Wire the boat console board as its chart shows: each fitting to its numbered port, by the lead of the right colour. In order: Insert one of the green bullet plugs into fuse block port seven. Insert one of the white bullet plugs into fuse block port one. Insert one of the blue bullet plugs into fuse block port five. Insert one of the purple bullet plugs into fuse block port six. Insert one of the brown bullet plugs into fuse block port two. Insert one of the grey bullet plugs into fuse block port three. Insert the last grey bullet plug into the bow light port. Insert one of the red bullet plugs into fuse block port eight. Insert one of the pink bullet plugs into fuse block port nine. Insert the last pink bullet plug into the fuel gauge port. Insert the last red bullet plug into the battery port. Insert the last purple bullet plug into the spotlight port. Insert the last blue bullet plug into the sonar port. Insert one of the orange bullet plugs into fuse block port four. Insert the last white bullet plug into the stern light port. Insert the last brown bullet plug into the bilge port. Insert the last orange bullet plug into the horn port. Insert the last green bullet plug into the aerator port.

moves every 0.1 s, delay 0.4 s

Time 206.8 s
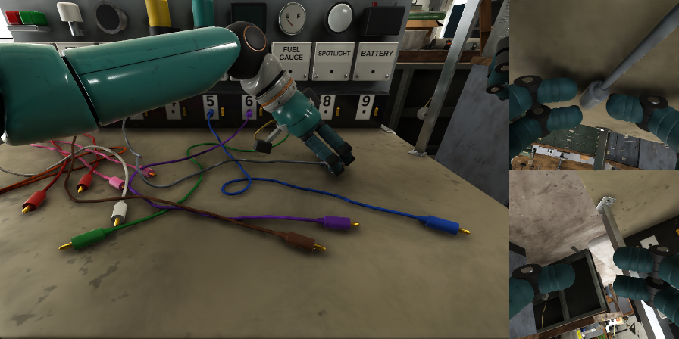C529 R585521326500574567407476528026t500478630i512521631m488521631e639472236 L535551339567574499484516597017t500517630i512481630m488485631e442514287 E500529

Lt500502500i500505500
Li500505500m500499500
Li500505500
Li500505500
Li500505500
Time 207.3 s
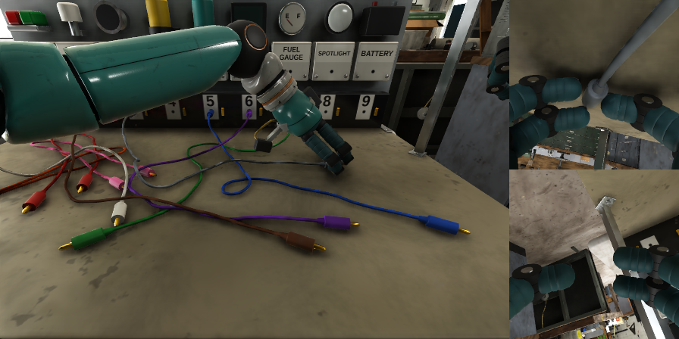C529 R585521326500574567407476528026t500478630i512521631m488521631e639472236 L535550338567574499484516597010t500513630i512484631m488489630e443513287 E500529

Li500505500
Lt500495498i500502499m500503499
Lt500489494i500507497m500508496
Lt500483489i500512493m500513492
Lt500484489i500514492m500512492
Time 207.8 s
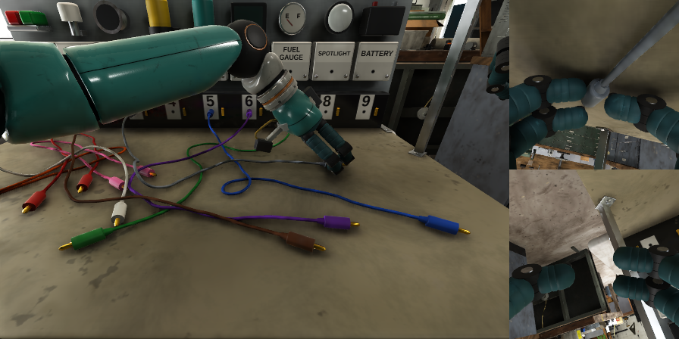C529 R585521326500574567407476528026t500478630i512521631m488521631e639472236 L535550338567574499484516597011t500516630i512487630m488488631e443513287 E500529

Lt500485490i500516492m500509495
L499503500i500518491m500505499
Lt500485490
Li500519491m500504499
L499502500
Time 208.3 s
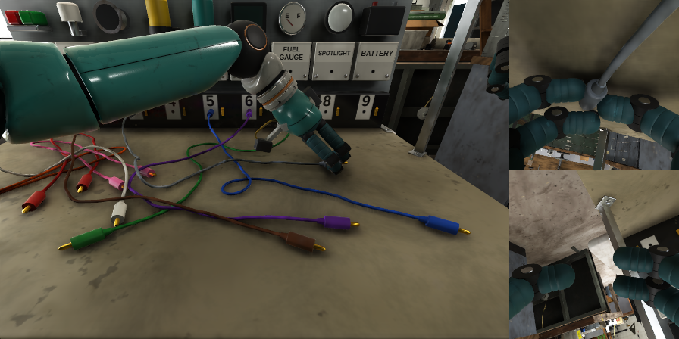C529 R585521326500574567407476528026t500478630i512521631m488521631e639472235 L535550339567574499483516597001t500511628i512486630m488499624e443513287 E500529

hold
Lt500484489i500520490m500505498
L499501499
L500499499
L500495500t500483488i500521488m500505496
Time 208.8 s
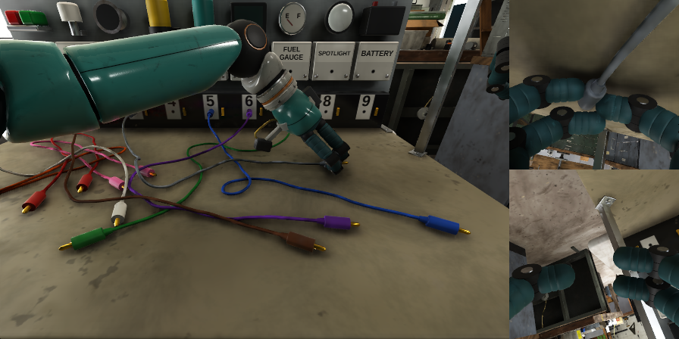C529 R585521326500574567407476528026t500478630i512521631m488521631e639472235 L535550339567574499483516597000t500510629i512486630m488501625e443513287 E500529

L500486500
L500479500t500486490i500520489m500503498
L500476500t500490493i500517491m500501500
L500478500t500492495i500515493m500499501
L500485500t500492495
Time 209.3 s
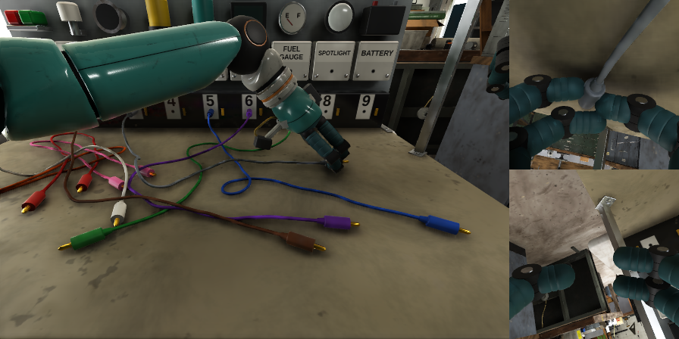C529 R585521326500574567407476528026t500478630i512521631m488521631e639472235 L534549339567575499483516597000t500510630i512486632m488501626e442513287 E500529

hold
hold
hold
L488498502500499500500
L474496504500498500500
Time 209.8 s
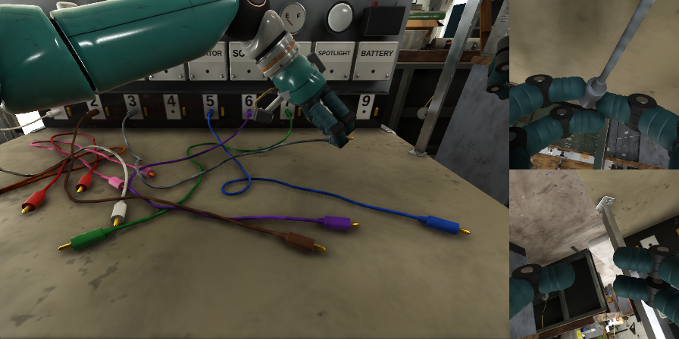C529 R585521326500574567407476528026t500478630i512521631m488521631e638472235 L534539339567574499483516597000t500510631i512487632m488500627e441509289 E500529

L461494506499495500500
L454493507499491500500
L450492507499487500500
L448492507499484501500
L448492507499484501500
L449492507499483501500
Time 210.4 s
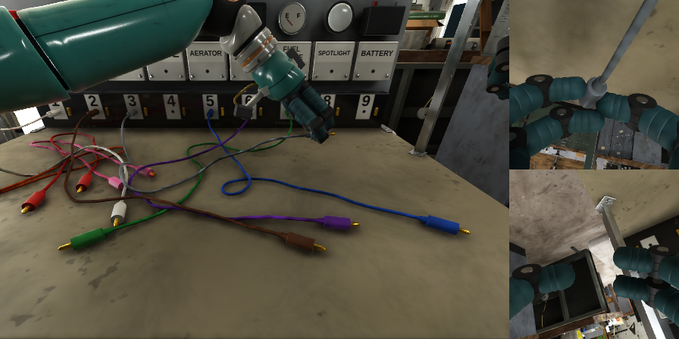C529 R585521326500574567407475527026t500478630i512521631m488521631e638472235 L527537340567574501481516597000t500510631i512487632m488500627e433510289 E500529

L449492507498483501500
L448491507498483500500
L447491508499483500500
L447492508499483501500
L448492507498483501500
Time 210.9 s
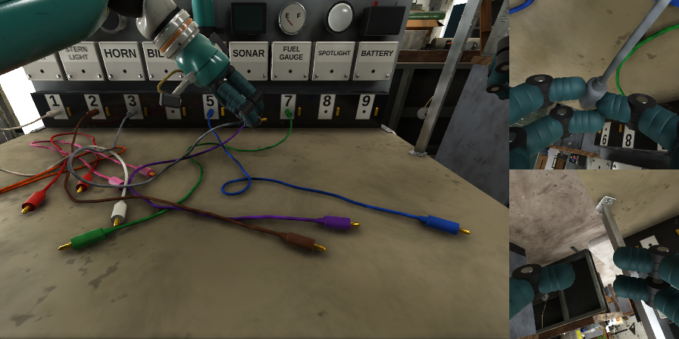C529 R585521326500574567407475527026t500478630i512521631m488521631e639472235 L499533344563575517456517588000t500510631i512487632m488500627e411512282 E500529

L449492507498483501500
L449491507499483500500
L447491508499482500500
L448492508499482500500e482493485
L449492507498483500500e484493486
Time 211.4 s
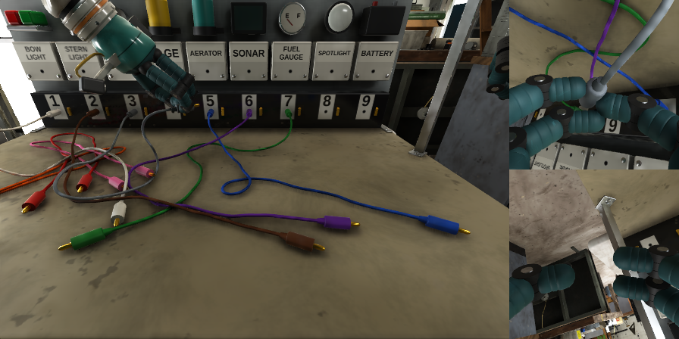C529 R585521326500574567407475527026t500478630i512521631m488521631e639472235 L468528349553577536427519566000t500510631i512487632m488500627e394509272 E500529

L449492507498483500500e485491487
L448492508499483501500e486490488
L448491508499483501500t500492495i500515491
L448492507498483500500
L448491508499482500500
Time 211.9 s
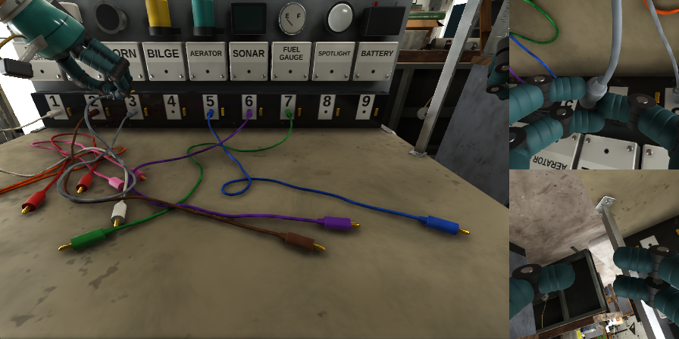C529 R585521326500574567407475527026t500478630i512521631m488521631e639472235 L439523353539578549410520539000t500510631i512487632m488500627e382505264 E500529

L448492508499482500500
L449492509499483500500
L450493511499483500500
L453495520499485500500
L460500528499488500500
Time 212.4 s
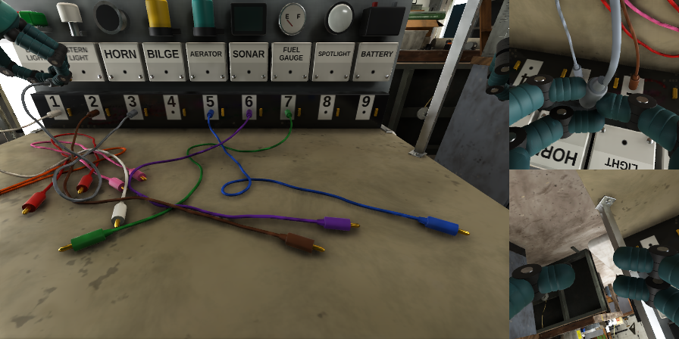C529 R585521326500574567407475528026t500478630i512521631m488521631e639472235 L410519357521579557402521507000t500510631i512487632m488500627e376499258 E500529

L474505535500493500500t500491494
L487508537500496500500t500489493i500517490m500502499
L497509531t500487492i500518489m500503498
L501507522t500486490i500519487m500505497
L502504512t500484489i500521486m500505496
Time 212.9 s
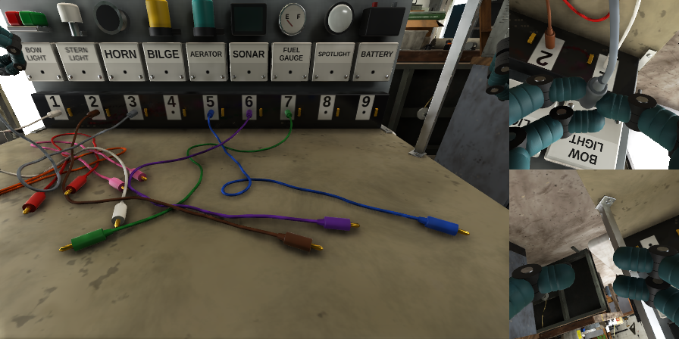C529 R585521326500574567407476528026t500478630i512521631m488521631e639472235 L384516366506581559405522479000t500510631i512487632m488500627e376494262 E500529

Lt500485489i500520486
L500500501501500501500t500488492i500518489m500501499
L500500500t500492495i500515491m500499501
hold
Lm500499500
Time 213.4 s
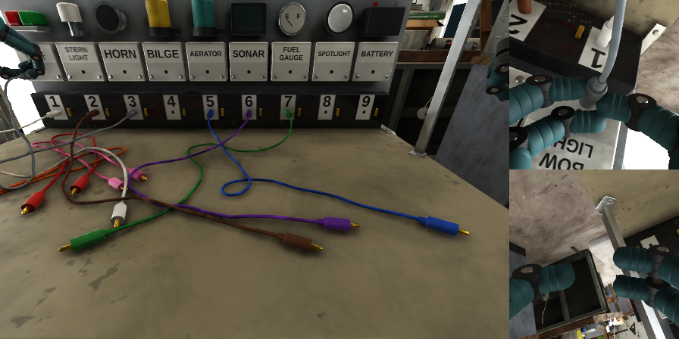C529 R585521326500574567407476528026t500478630i512521631m488521631e638472235 L381520380504581559406522475000t500510631i512487632m488501627e385491274 E500529

hold
L500499501499500500500
L501497504
L501496506499500500500
L500498506
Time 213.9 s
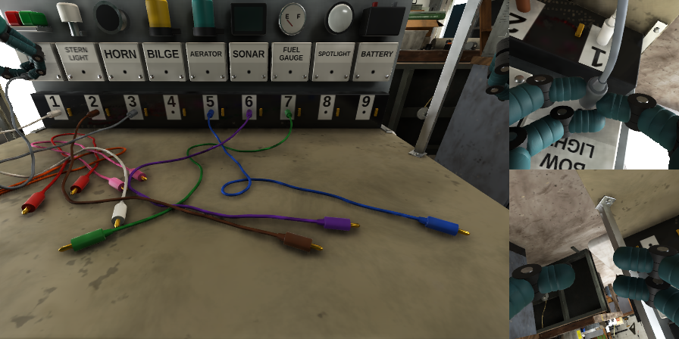C529 R585521326500574567407476528026t500478630i512521631m488521631e638472235 L381520381503580560405522476000t500510631i512487632m488501628e385492274 E500529

L500499507
L500500508
L501499508
L501499507t500490494i500516490m500502499
L500500504500500500500t500495497i500508496m500501500
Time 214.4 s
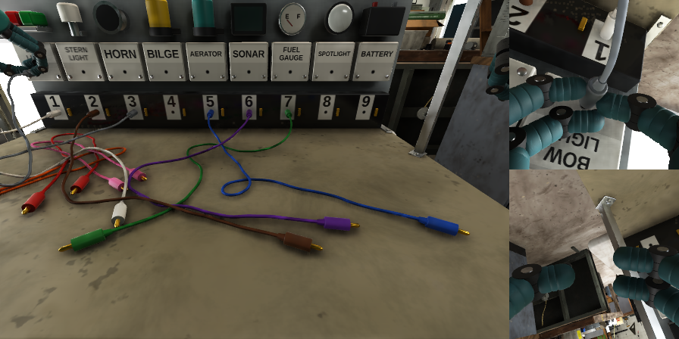C529 R585521326500574567407476528026t500478630i512521631m488521631e638472235 L381519383503581558405521475000t500510631i512487632m488500627e387490276 E500529

L500500502t500499500i500500501m500499500
L500500500t500502500i500498500m500498500
Lt500503500i500497500m500496500
L500501498502498498500t500504500i500496500m500495501
L500502495507495496500t500506499i500495499m500488502
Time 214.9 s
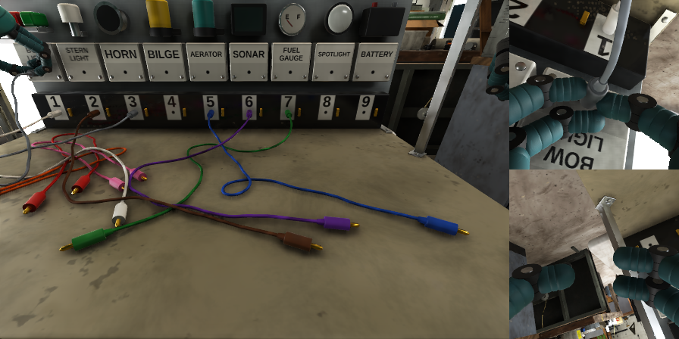C529 R585521326500574567407476528026t500478630i512521631m488521631e638472236 L381519385503581558405521475000t500510631i512487632m488501627e390488279 E500529

L499503493510492494500t500503499i500498499m500487503
L499503492511491493500i500502499
L500502492511491492500t500492499i500506499m500502502
L500502493511491492500m500503501
L500502495508493494500i500505499m500504501
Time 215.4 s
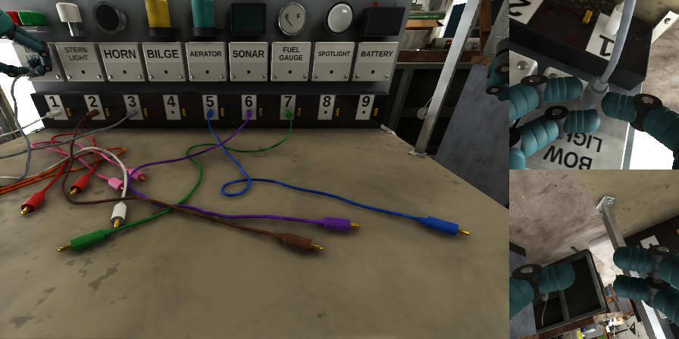C529 R585521326500574567407475528026t500478630i512521631m488521631e638472235 L381519384503578562407525473008t500515631i512483632m488495627e387491276 E500529

Lt500496500i500505500m500504501
L500501500501499500500t500497500i500499500m500504500
Lt500502500i500498500m500505500
L501500501t500498497i500503498m500502498
L501499503
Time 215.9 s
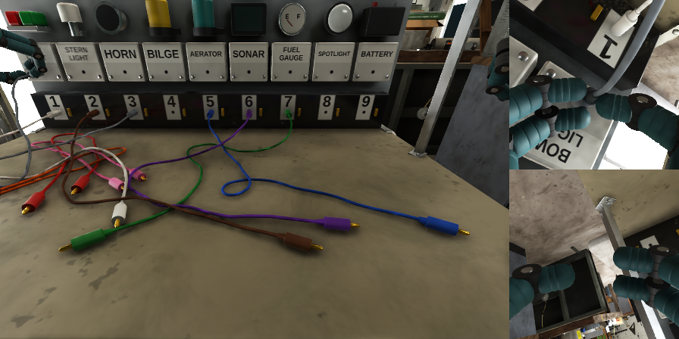C529 R585521326500574567407475527026t500478630i512521631m488521631e639472235 L381520380502565576416542465003t500509630i512488631m488490630e381501264 E500529

L500499506t500495497i500506498m500501498
L500498508
L501498510m500502499
L501498512t500494497
L501498512t500493497i500505499
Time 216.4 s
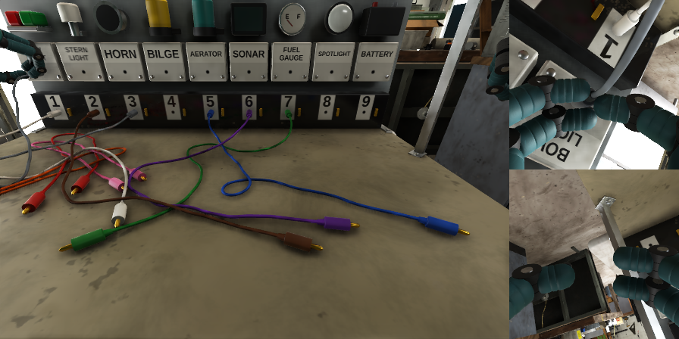C529 R585521326500574567407476528026t500478630i512521631m488521631e639472235 L381520381501565576417543465000t500509629i512489630m488495629e381502264 E500529

Lt500493496m500502499
L501498508t500492495
Lt500491495i500505500
Lm500501500
Lm500501500
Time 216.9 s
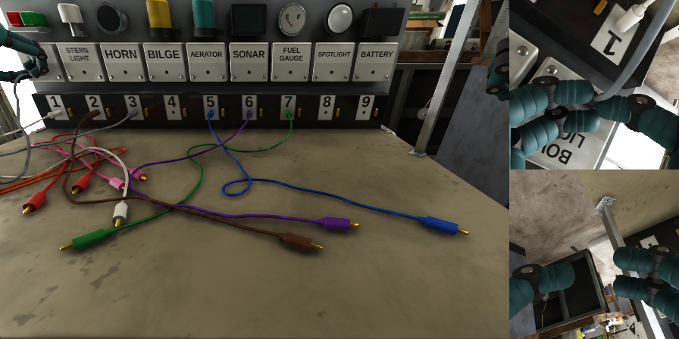C529 R585521326500574567407476528026t500478630i512521631m488521631e638472236 L381520383501565576417543464000t500510629i512492627m488497627e382501267 E500529

Lt500490494i500506499m500502500
L500499506t500492495i500504500m500499500
L500499502500500500500t500500498i500497502m500492502
L501500500t500509501i500490503m500486503
Lt500512500i500487503m500486503
L500496498t500512501i500486503m500483503
L500490493t500506501m500485503
L502482485t500502500i500497500m500492501
L505477477499501500500m500499500
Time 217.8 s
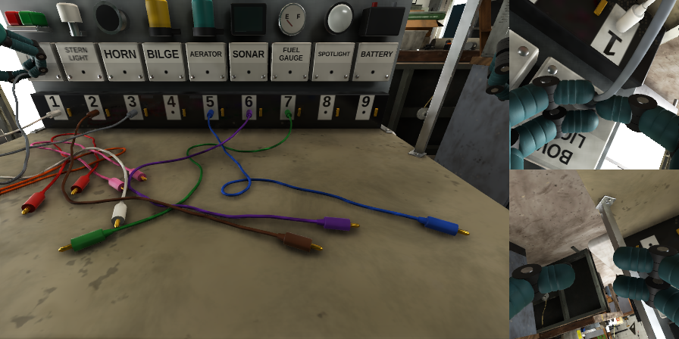C529 R585521326500574567407476528026t500478630i512521631m488521631e639472235 L381520382501565576417542464002t500511629i512491628m488494628e382501266 E500529

L511478470498502501500i500501500
L518482465498503503500i500501500
L525491461497504503500m500502500
L527499460496504503500m500501500
L528506461496504504500
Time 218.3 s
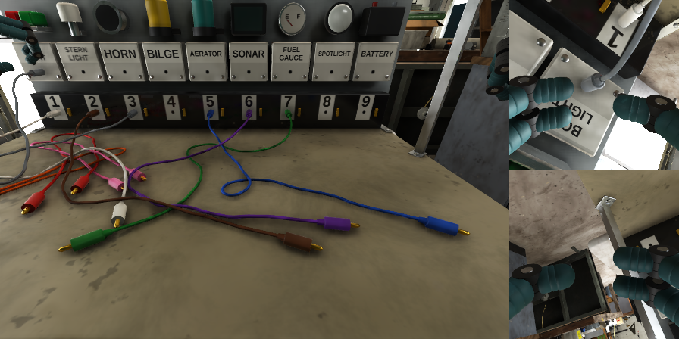C529 R585521326500574567407476528026t500478630i512521631m488521631e639472235 L382513376501565576416542465027t500522630i512478630m488477631e378499262 E500529

L528511461496504504500
L527513461496504504500e493506480
L527514461497504504500
L527515462497504503500
L526514463497504503500
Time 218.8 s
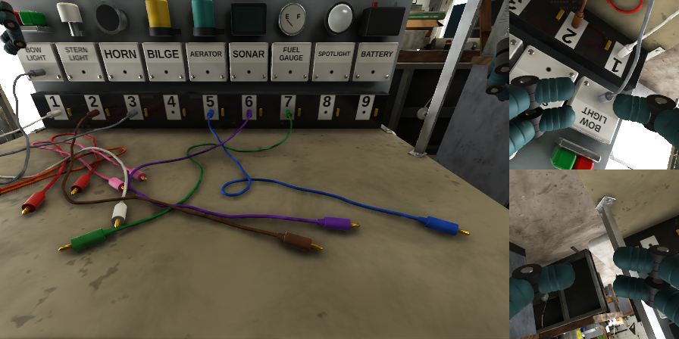C529 R585521326500574567407475527026t500478630i512521631m488521631e639472235 L395509356501569572412535468026t500522629i512479630m488479630e370498249 E500529

L524512467497503503500
L520510472498502502500
L513507482499501501500
L505504492
L501501498
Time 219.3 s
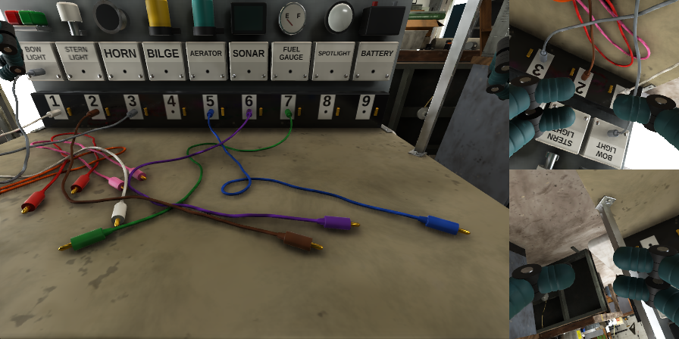C529 R585521326500574567407476527026t500478630i512521631m488521631e639472235 L408516337501573569408527472026t500522629i512479630m488479630e367501239 E500529

L500500500
hold
hold
B500503500
B500507500
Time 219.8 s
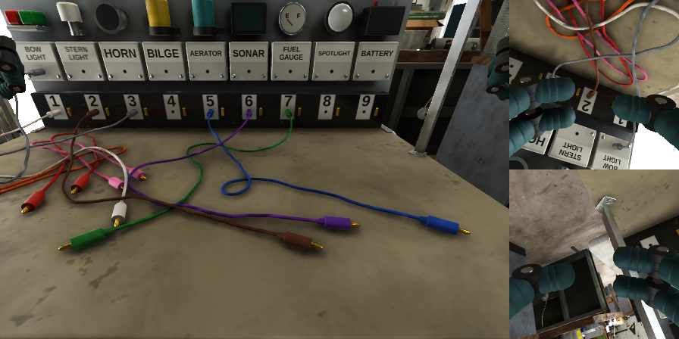C529 R585521326500574567407476528026t500478630i512521631m488521631e639472235 L415519326500574567407524474026t500522629i512479630m488479630e366501236 E500529

B500511500
B500515500
B500518500
B500521500
B500524500
B500527500
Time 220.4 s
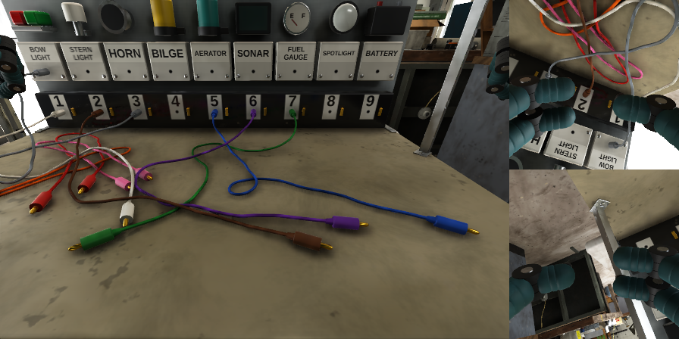C529 R585521326500574567407475527026t500478630i512521631m488521631e639472235 L415519326500574567407524474026t500522629i512479630m488479630e367501236 E500529

B500530500
B501532500
B501534500
B500535500
B500536499
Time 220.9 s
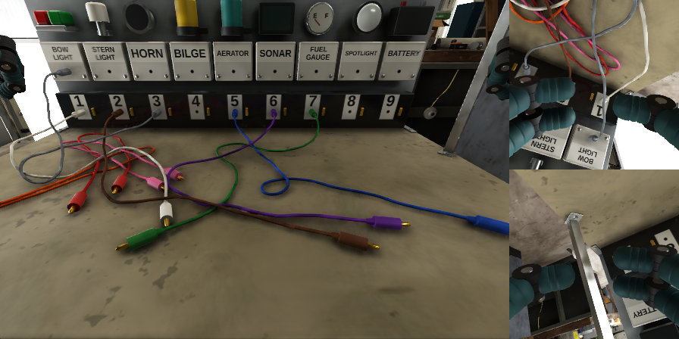C529 R585521326500574567407475528026t500478630i512521631m488521631e638472235 L415519326500574567407524474026t500522629i512479630m488479630e366501236 E500529

B500538499
B500539500
B500539500
B501538500
B501538500
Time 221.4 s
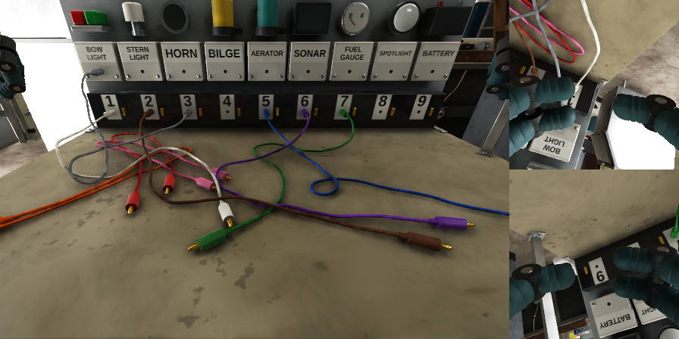C529 R585521326500574567407475528026t500478630i512521631m488521631e640472236 L415519326500574567407524474026t500522629i512479630m488479630e368501236 E500529

B500537500
B500537500
B500535500
B500533500
B500531500
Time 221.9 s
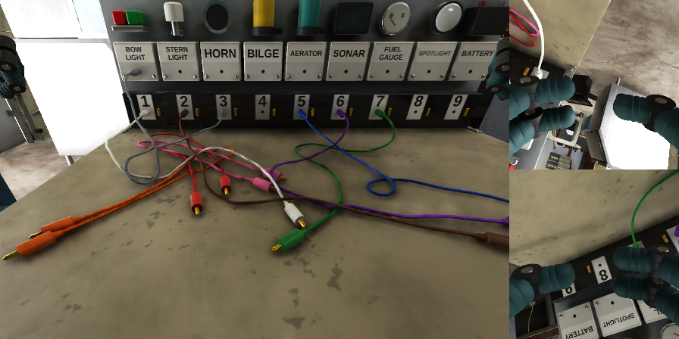C529 R585521326500574567407476528026t500478630i512521631m488521631e640472235 L415519326500574567407524474026t500522629i512479630m488479630e368501236 E500529

B500529500
B500526500
B500523500
B500519500
B500516500
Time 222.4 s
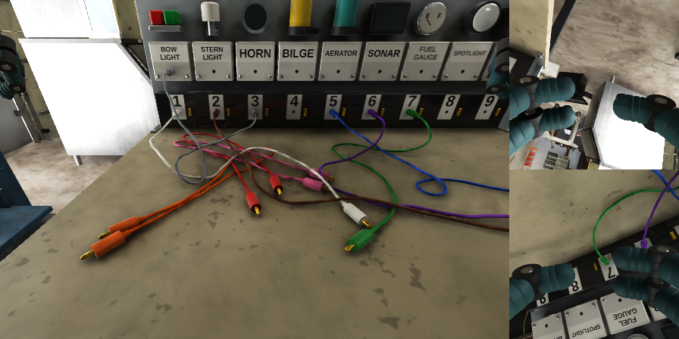C529 R585521326500574567407476528026t500478630i512521631m488521631e640472235 L415519326500574567407524474026t500522629i512479630m488479630e368501236 E500529

B501513500
B501509500
B500505500
hold
hold
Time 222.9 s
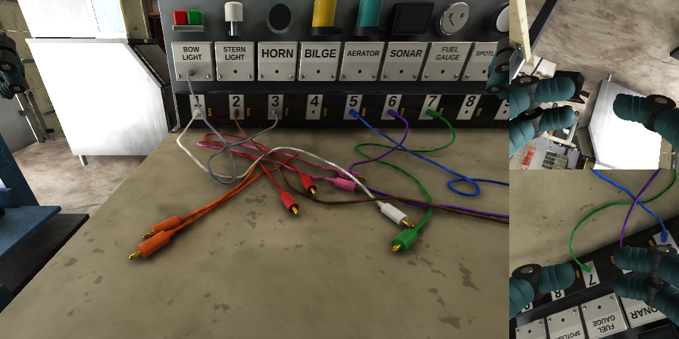C529 R585521326500574567407476528026t500478630i512521631m488521631e639472235 L415519326500574567407524474026t500522629i512479630m488479630e367501236 E500529

hold
hold
hold
hold
R499500500
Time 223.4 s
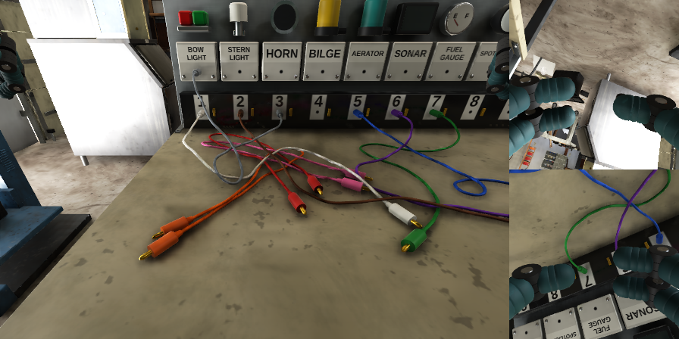C529 R585521326500574567407475528026t500478630i512521631m488521631e638472235 L415519326500574567407524474026t500522629i512479630m488479630e366501236 E500529

R490503498500504500500
R480505496500508500500
R477505496500513500500
R478504497499517499500
R480504497499519499500
R481504497500520499500
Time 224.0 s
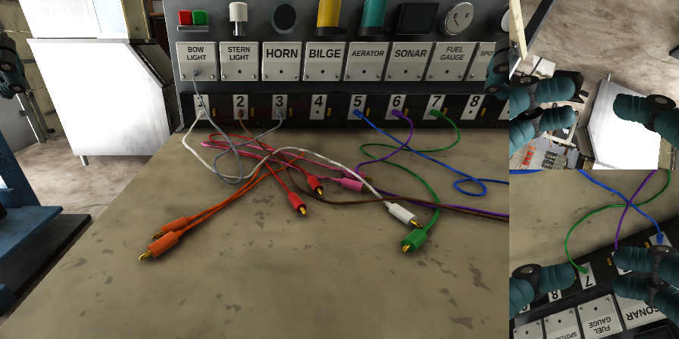C529 R584521326502574567408476530026t500478630i512521631m488521631e638475237 L415519326500574567407524474026t500522629i512479630m488479630e366501236 E500529

R482504497500520499500
R483503497499519499500e468516537
R483503497499518500500e474492537
R483503498499517500500e480463539
R484503498499517499500e479447540
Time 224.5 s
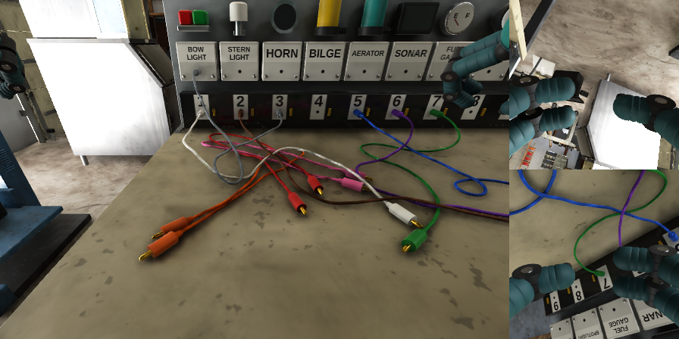C529 R573523324522574563421476556026t500478630i512521631m488521631e626495257 L415519326500574567407524474026t500522629i512479630m488479630e366501236 E500529

R485502498499519499500e472447538
R484503498499520500500e468457533
R484503498499520501500e466466527
R484503498499519500500e465474523
R483503498499519500500e466481519
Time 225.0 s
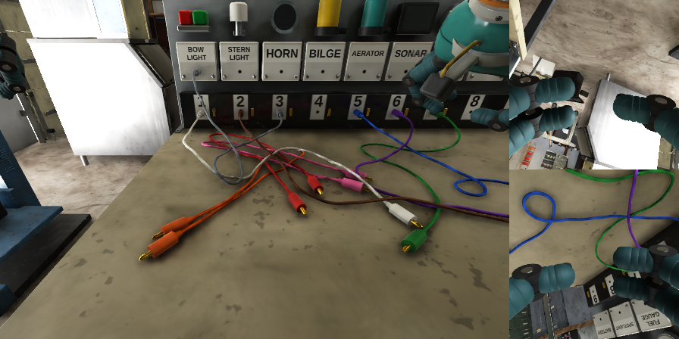C529 R565525323541574553441477577026t500478630i512521631m488521631e612486278 L415519326500574567407524474026t500522629i512479630m488479630e366501236 E500529

R483503498499520500500e468487516
R483503498499519501500e471489512
R483504498499519501500e470489511
R484503498500519500500e471487509
R484504498499519500500e472487507
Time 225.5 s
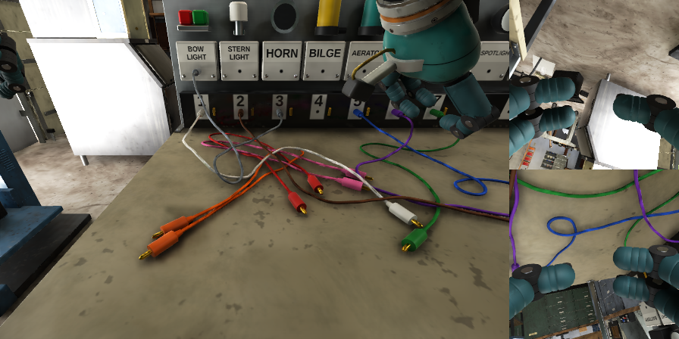C529 R556527321559574532476479595026t500478630i512521631m488521631e594468292 L415519326500574567407524474026t500522629i512479630m488479630e366501236 E500529

R483502499499519500500e471488506
R484503498499519500500e474488504
R484504498500519501500e474489503
R485502499500519501500e475488502
R485503498499519500500e475491501
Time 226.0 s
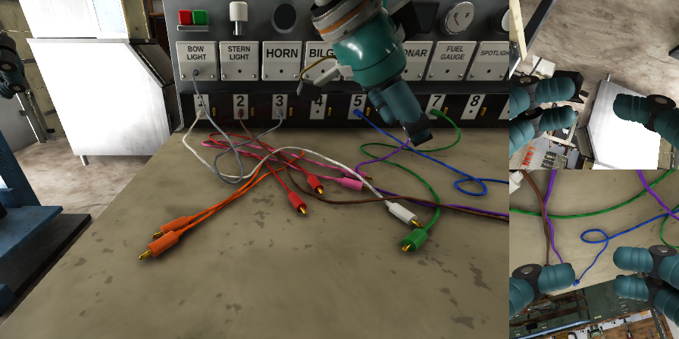C529 R548529319567574508511480597026t500478630i512521631m488521631e577462298 L415519326500574567407524474026t500522629i512479630m488479630e366501236 E500529

R484504498499519500500e477493500
R484503499500519501500e478494500
R485504498500519501500e481495499
R486502499500519501500e485501500
R486503498499519501500e490509501
